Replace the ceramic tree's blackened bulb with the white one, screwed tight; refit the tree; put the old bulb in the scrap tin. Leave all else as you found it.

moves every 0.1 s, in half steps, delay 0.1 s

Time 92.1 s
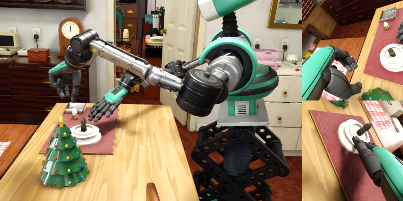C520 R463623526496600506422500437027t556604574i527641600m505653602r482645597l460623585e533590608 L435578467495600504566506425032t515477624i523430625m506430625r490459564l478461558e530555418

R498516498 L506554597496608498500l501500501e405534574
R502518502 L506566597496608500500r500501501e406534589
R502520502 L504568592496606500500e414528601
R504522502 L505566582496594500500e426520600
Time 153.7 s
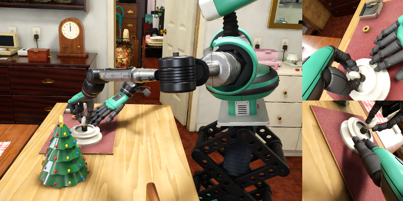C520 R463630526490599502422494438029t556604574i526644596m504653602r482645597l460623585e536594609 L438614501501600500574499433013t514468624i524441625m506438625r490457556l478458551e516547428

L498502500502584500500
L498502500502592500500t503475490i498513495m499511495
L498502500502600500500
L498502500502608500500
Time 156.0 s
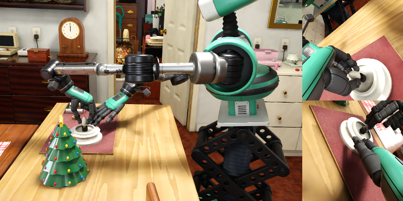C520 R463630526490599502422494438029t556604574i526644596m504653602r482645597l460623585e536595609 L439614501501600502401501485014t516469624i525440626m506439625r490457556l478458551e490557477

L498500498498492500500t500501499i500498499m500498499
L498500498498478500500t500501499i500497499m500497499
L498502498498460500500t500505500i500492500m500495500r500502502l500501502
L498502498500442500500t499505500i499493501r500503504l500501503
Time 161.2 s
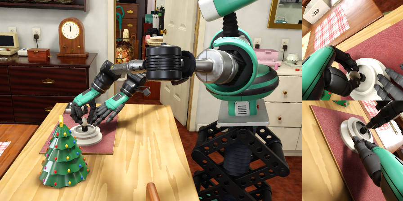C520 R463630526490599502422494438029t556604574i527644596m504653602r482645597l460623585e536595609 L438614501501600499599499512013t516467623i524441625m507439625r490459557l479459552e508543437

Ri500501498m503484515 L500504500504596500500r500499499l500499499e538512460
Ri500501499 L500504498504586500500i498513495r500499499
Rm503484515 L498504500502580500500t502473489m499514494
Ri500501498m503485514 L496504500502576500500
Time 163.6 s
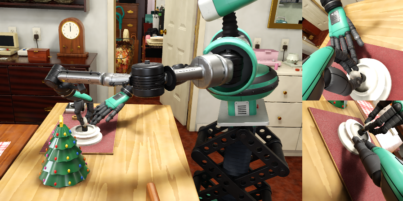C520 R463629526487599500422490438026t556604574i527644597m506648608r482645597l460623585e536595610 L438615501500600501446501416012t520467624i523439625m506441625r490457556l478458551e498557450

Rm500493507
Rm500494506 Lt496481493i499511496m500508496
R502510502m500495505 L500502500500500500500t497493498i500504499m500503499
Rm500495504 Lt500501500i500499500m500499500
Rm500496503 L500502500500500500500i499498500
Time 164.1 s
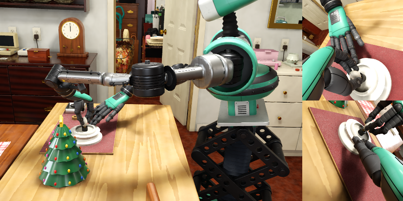C520 R463629526488599501422491438027t556604574i527644597m505649607r482645597l460623585e536595610 L438615501500600501447500415014t520468624i524439625m505440625r490457556l478458551e498557450

R502506502 L500500498500498500500t499501500i499498500m500498500
R502498502504500494500m500495505 L500490498500496500500t499502500i499498500m500497500
R500484502504500492500m500496504 L500474500500492500500t498505500i500494500m500494500r500501502l500501501
R502460502507500488500 L500450500500482500500t497507500i500493500m501491500r500503503
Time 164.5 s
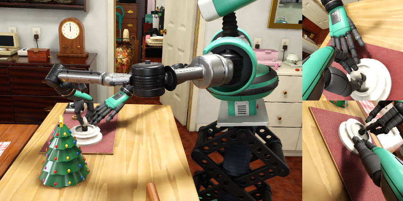C520 R463628526489599502422493437027t556604574i527644597m505649607r482645597l460623585e536595610 L438613501500600501449500414019t520471624i523436626m505437625r490457556l478458551e498557450

R510440507507500488500m499500500 L500428498500470500500t497505500i501495500m501494500r500501505l501502505
R531442524m499505495 L499418484500450500500t497503500r500501504l501501504
R551460543m499506493 L500420468500430500500l501502504
R561476550502500498500m500505495 L499432454502416500500r500500502l500501504
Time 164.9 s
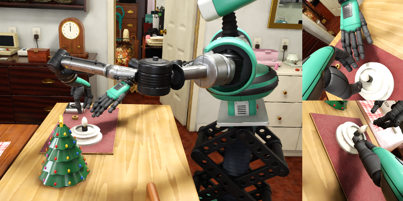C520 R467618530495600505422499437027t556604574i527644597m504650606r482645597l460623585e533590611 L438599498500600500475500403032t516477624i524430626m506430625r490460561l479460555e503553442

R557482546m500503497 L499444446504408502500r500500502l500500504
R540488532 L498452440504404502500r500500502
R525494520 L496454438506402502500r500500502
R511498509 L496458438506402502500r500500502
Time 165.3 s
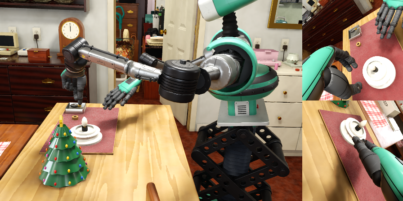C520 R478614538495600506422500437029t556604574i527644597m504653602r482645597l460623585e539592621 L437587486497600501542502409032t516477624i524430626m506430625r490460564l478461559e518551426

L498462436504402502500r500500502
L496466436504402500500
L496470432504404502500
L493474413502414504500
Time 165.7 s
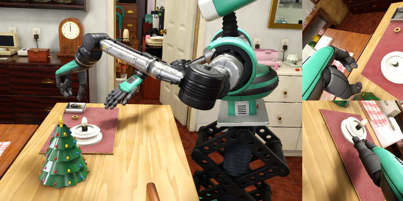C520 R479614539496600506422500437029t556604574i527644597m504653602r482645597l460623585e540592622 L436579472494600503591506459032t515477624i524430626m506430625r490460566l478461560e531551418

L492480395500424508500
R502500500 L494488397498436508500
L495498414498450506500
L496502440498466502500
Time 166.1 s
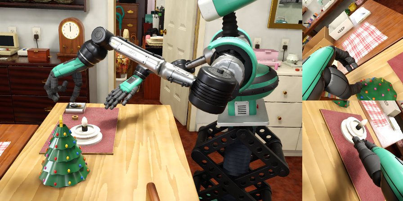C520 R479614539496600506422500437029t556604574i527644597m504653602r482645597l460623585e540592622 L434575452487599499599513510032t515477624i524430626m506430625r490460566l478461560e537552415

L498504464500480500500
L499502484500490500500
hold
hold
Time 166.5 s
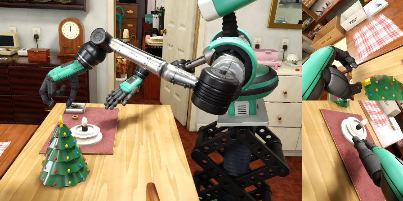C520 R479614539496600506422500437029t556604574i527644597m504653602r482645597l460623585e540592622 L434575445487599497596514523032t515477624i524430626m506430625r490460566l478461560e539553414

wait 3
R500500498 L502498500
hold
L502498500
hold
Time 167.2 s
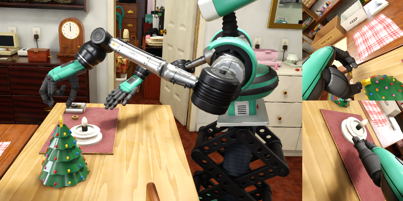C520 R479615539496600506422500437029t556604574i527644597m504653602r482645597l460623585e539592622 L434575445487599497596514523032t515477624i524430626m506430625r490460566l478461560e539552415

hold
L502506500t500498501i500503500m500502501
L502516498t500496501i500505500m500504501
L502530496t500495500i500505500m500505500
L502538496t500494499i500503499m500503499
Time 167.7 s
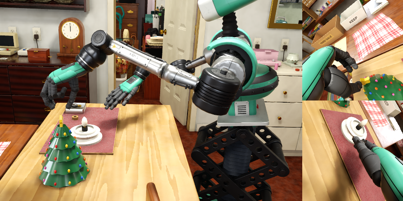C520 R479615539496600506422500437029t556604574i527644597m504653602r482645597l460623585e539592622 L434577445487599497596514523026t516474625i524433626m506433626r490460566l478461560e539553414

L502544496t500486496i499507498m500507497r500500498l501500498
L502544498t499499500i500500501m500501500r500500501l501500500
L502534500i500498501m500499501r500500501
L502522500l500500501
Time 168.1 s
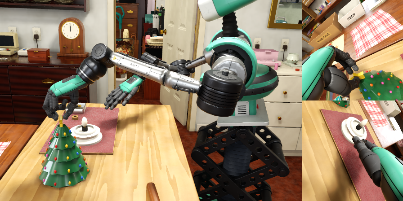C520 R479615539496600506422500437029t556604574i527644597m504653602r482645597l460623585e540592622 L435586444487599497596513523015t515467623i524437625m506437624r490460566l479461559e541553414

L500510500
hold
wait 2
Lt500495500i500506500m500505500
hold
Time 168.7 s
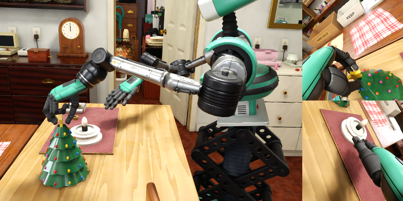C520 R479615539496600506422500437029t556604574i527644597m504653602r482645597l460623585e540592622 L434588444487599497596513523020t514471624i524435626m506436625r490460566l479461560e542554413

Lt500495500i500506500m500505500
L500500500498498500500t500495500i500506500m500505500
Lt500495500i500506500m500505500
Lt500495500i500507500m500501500
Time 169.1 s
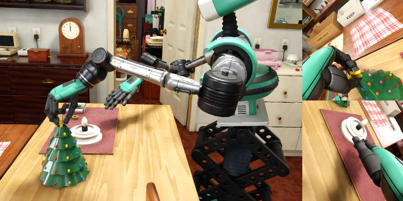C520 R479615539496600506422500437029t556604574i527644597m504653602r482645597l460623585e540592622 L434588444487599497596514523008t515465624i524442626m506441626r490460566l479461560e542554414

Lt501494498i499505498m500504498
L502500500500498500500t503480492i497511495m499510495r500500497l500500498
Lt504469484i496517491m499516491
Lt505466482i496519491m499517491r500500497l501500497
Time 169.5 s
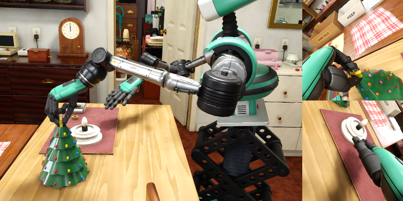C520 R479615539496600506422500437029t556604574i527644597m504653602r482645597l460623585e540592622 L434588444487599496596514524003t515462624i524444626m506443625r490460565l479461559e541554414

L502492502500502500500i495520491m497518490r500500497
L502484502500504500500i492519491r500500497l501499498
L500472500r500500497l500500498
L500462500t505466482m495517491r500500497l500500498
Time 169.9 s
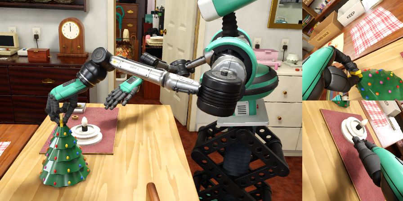C520 R479615539496600506422501437029t556604574i527644597m504653602r482645597l460623585e539592622 L435588444487599496596513523002t515461624i522445626m510444625r490460561l479460556e541554414

L502462502
L502472502i494517492r500499497l500499498
L502484502
hold
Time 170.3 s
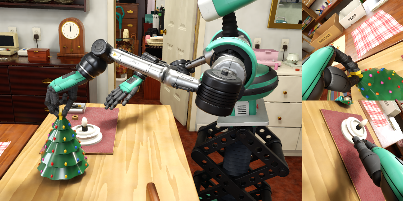C520 R479615539496600506422501437029t556604574i527644597m504653602r482645597l460623585e539592622 L435582444487599496596513523002t515462624i524446626m510444625r490460558l479460553e541553414

Lt506466482i496519491m495518490r499499499l500499498
hold
hold
Li493516492r500498499
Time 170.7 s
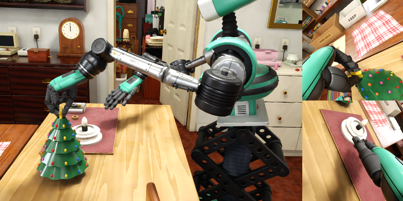C520 R479615539496600506422501437029t556604574i527644597m504653602r482645597l460623585e539592622 L435582444487599496596513523001t515462624i527447625m509444625r490459557l478459551e541553414

hold
L502492500
Lt507465481i492514493m496519489
L502494502
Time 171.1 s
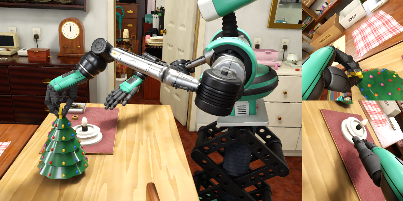C520 R479615539496600506422501437029t556604574i527644597m504653602r482645597l460623585e539592622 L435582444487599496596513523001t515462624i528448625m509444626r490457556l478458551e541553414

hold
hold
L502488502
L502478504
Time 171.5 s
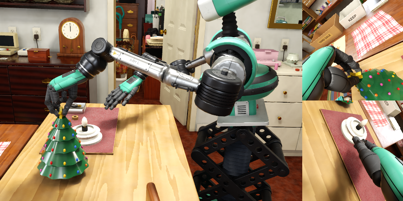C520 R479615539496600506422501437029t556604574i527644597m504653602r482645597l460623585e539592622 L434582444487599496596514523001t514463624i528449625m506444626r490457556l478459551e541553414

L504464508t509464481i491515493
L503452512
L505440524
L504432538
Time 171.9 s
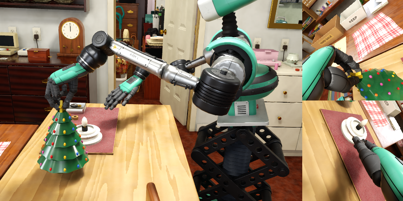C520 R479615539496600506422501437029t556604574i527644597m504653602r482645597l460623585e539592622 L435576446487599496596514523001t514463624i528449625m506444626r490457556l478459551e539553414

L505434554t510464481i491516492m499518490
L506442568498498498500
L505452578t510463480i491517491
L505462582498498498500e448480529
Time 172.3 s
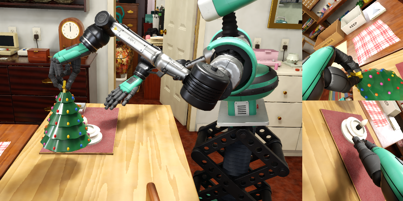C520 R479615539496600506422501437029t556604574i527644597m504653602r482645597l460623585e539592622 L436563456487599496596513524002t515463624i527448625m507444625r490457556l478459551e531550418

L507474585498498498500e450478529
L507480587498498500500e450480535
L507492589498498500500e452484537
L507496589498498498500e451484541
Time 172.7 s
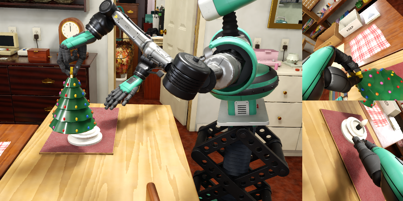C520 R479615539496600506422501437029t556604574i527644597m504653602r482645597l460623585e540592622 L437558474488599495596513525002t515463624i526447625m508444625r490457556l478458551e521546425

L507496587e455484541
L507498581498500500500e459486542
L506498566498500500500
L505498552
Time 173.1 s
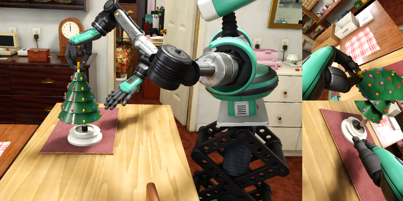C520 R479615539496600506422501437029t556604574i527644597m504654602r482645597l460623585e539592622 L438559492489599493596512526002t515462624i526447625m508444625r490457556l478458551e511543433

L504498534
L503494520t510463480i493519491
L503494510
hold
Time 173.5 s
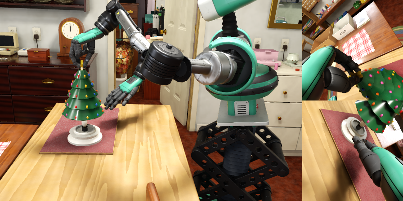C520 R479615539496600506422501437029t556604574i527644597m504653602r482645597l460623585e540592622 L438559501490599493596512526002t515462624i525447625m508445625r490457556l478459551e507542439

Li497520490m498515490
Lt506464480m498512492
Lt503464480i497523488m500509494
hold
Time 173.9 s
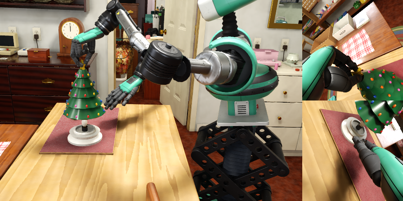C520 R479615539496600506422501437029t556604574i527644597m504654602r482645597l460623585e540592622 L438559501490599493596512526000t522462624i524443626m503450622r490457556l478458551e506542439

hold
L502496498500502500500t500465481i495524488m499509495
L502500498500506500500t499465481i495524489m498508496
L502504500500510500500
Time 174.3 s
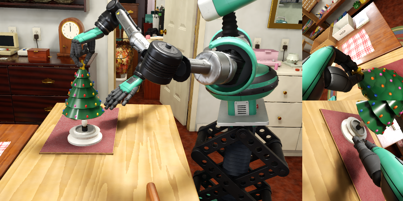C520 R479615539496600506422501437029t556604574i527644597m504653602r482645597l460623585e540592622 L438559501490599493596512525000t522462624i524443626m507450623r490457556l478458551e507542439

L502508500502516500500
L502512500502520500500t499465481
L502516498502524500500
L500516498504526500500t498465481m501510494
